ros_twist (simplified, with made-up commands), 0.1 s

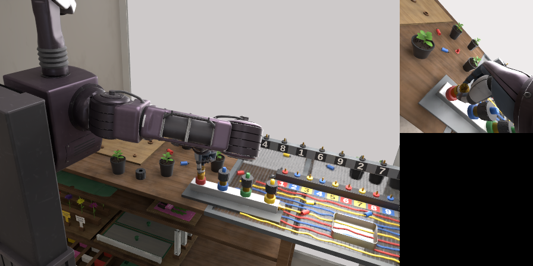R 431 -200 107, 0 0 -100, 96 27 0, 11, tips 13 21 105, 13 54 106, 6 36 62, -8 34 55, -18 33 50. Base. Camera -470 -746 773, 76 47 -45, 55 -84 5

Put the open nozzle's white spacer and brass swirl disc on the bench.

twist: {linear: {x: -0.004, y: 0.000, z: 0.025}, angular: {x: 0.00, y: 0.00, z: 0.00}}
gripper: {position: 0.000}
thumb: {thumb_x: 0.005, thumb_y: 0.018, thumb_z: -0.005}
index: {index_x: 0.005, index_y: -0.011, index_z: 0.000}
middle: {middle_x: 0.000, middle_y: -0.001, middle_z: -0.014}
ring: {ring_x: 0.000, ring_y: 0.000, ring_z: -0.011}
little: {little_x: -0.001, little_y: 0.000, little_z: -0.010}
cmd_vel: {linear: {x: 0.000, y: 0.000}, angular: {z: 0.00}}
